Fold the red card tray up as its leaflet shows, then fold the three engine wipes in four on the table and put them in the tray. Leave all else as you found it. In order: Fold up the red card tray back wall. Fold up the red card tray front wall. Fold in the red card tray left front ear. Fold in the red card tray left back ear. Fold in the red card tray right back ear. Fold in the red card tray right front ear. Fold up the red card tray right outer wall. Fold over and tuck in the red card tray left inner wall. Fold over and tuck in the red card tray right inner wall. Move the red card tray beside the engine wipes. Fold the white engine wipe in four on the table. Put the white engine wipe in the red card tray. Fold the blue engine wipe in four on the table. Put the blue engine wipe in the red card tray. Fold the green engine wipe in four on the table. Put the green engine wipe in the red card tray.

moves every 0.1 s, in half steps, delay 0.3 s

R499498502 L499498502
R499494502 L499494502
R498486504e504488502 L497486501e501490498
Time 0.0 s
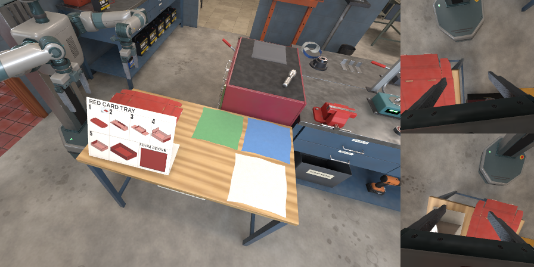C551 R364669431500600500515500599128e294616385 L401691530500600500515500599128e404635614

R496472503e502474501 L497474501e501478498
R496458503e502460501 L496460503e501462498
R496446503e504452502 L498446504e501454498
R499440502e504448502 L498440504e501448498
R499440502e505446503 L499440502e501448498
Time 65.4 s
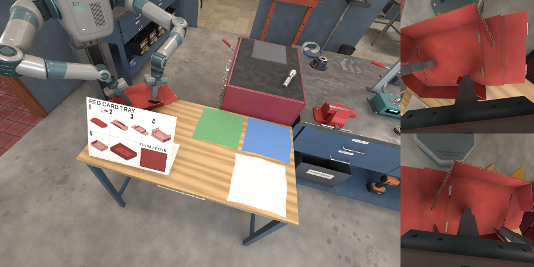C551 R404714479530594518581465547000e315617429 L439707483479597488584524549000e474631574

L569490550509500485500
L584496542510500483500
L598504526511500481500
L596510512509500485520
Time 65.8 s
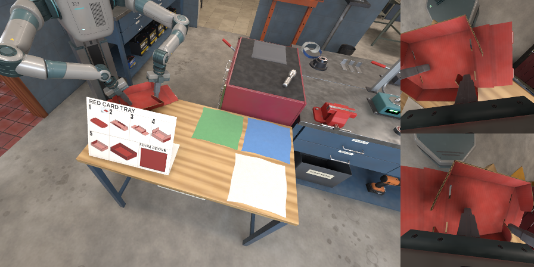C551 R404714479530594518581465547000e315617429 L446705492485598491585518549000e477627580

L566504515502500501500e506494516
L527494528490500517530
L500486542482500529500
L489482548479500534520
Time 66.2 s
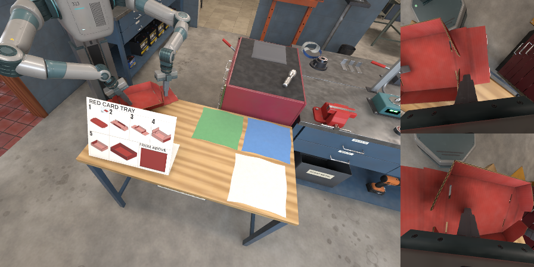C551 R404714479530594518581465547000e315617429 L462706496494600496586507550020e479625582

L486480549479500536500
L487480547480500537518
L488482545479500536500
L493484543479500536517
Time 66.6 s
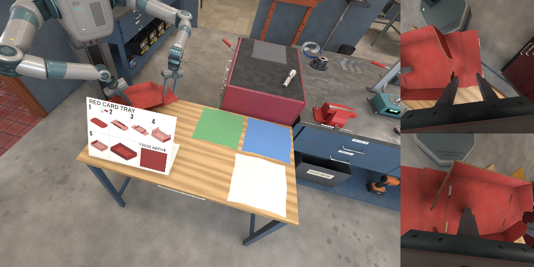C551 R404714479530594518581465547000e315617429 L463704502477597487584526548059e482628598

L497488539479500536500
L503490537480500537517
L504492533480500537500
L504494533479500536517
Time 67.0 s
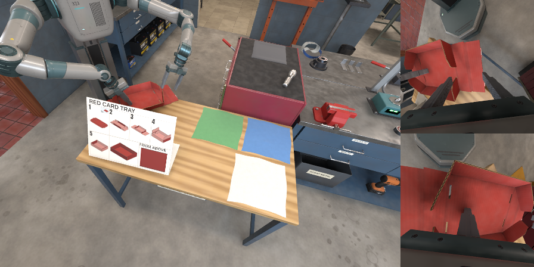C551 R404714479530594518581465547000e315617429 L461701510458587475576549543094e482632613

L504492533479500536500
L505492531479500534500e488530530
L505494522486500524500
hold
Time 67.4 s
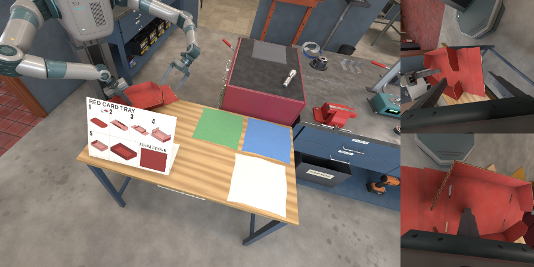C551 R404714479530594518581465547000e315617429 L462700516440572465563569536128e481638621

hold
hold
L497498501500500500500
hold
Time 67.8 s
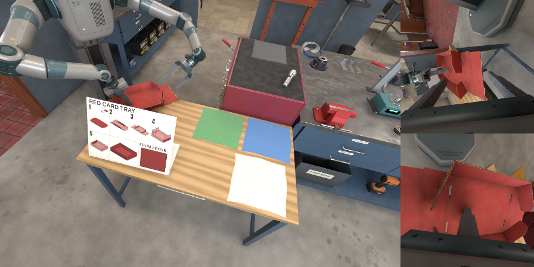C551 R404714479530594518581465547000e315617429 L463699519431560460553580530128e480641624

L491506496
L477520487500498500500
L461534479
L449542472
L442544468
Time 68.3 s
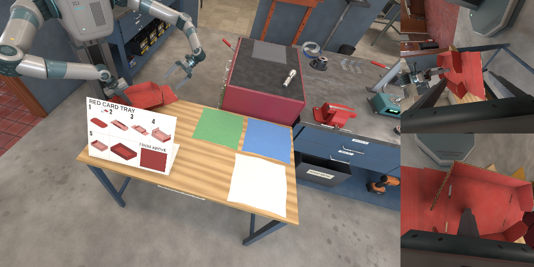C551 R404714479530594518581465547000e315617429 L462700519431560460552580530128e479641624

L439544465
L439546465
L437544464
L449528472e492520474
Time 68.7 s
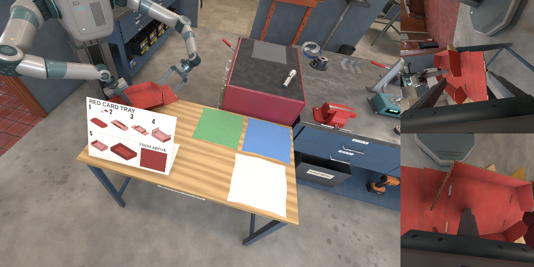C551 R404714479530594518581465547000e315617429 L453708514431560460552580530128e477647621

L468498483e501502485
L486468491e508484497
L493450497e511478501
L489442495e511476501
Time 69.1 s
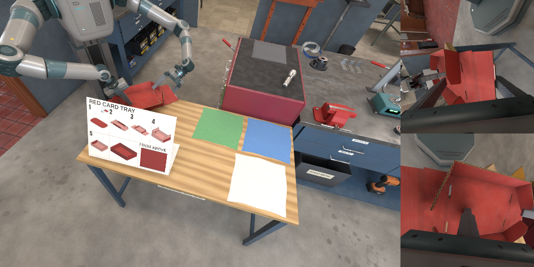C551 R404714479530594518581465547000e315617429 L444713508431560460552580530128e476650617

L486438493e510476498
L481440489e509478495
L477442487e509478491
R497508501 L474454485503500495500
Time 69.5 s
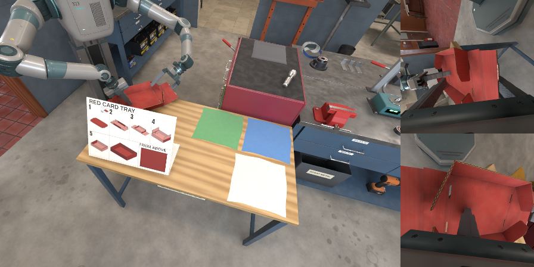C551 R404714479530594518581465547000e315617429 L443704508431560459552580531128e478646618

L476472486509500486500
L476488486513500477494
L479500488517500473500
L480508491519500469494
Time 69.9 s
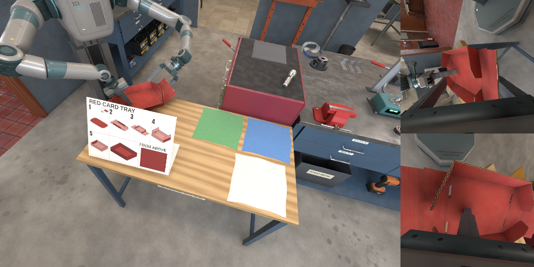C551 R404714479530594517581465547000e315617429 L440697506433563461554578532128e480642616

L480514491520502467500
L482518491521502466494
L482522491521500464500
L486518491517500468494
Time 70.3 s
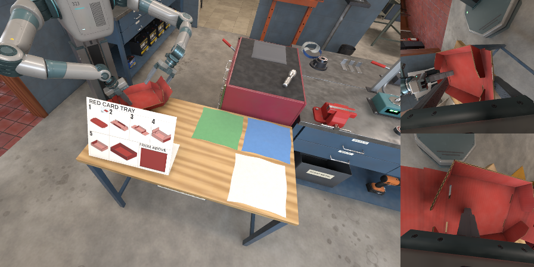C551 R404714479530594517581465547000e315617429 L437698504446578468567563540117e482635609

hold
L495504497503500493493
L498502499501500498500
hold
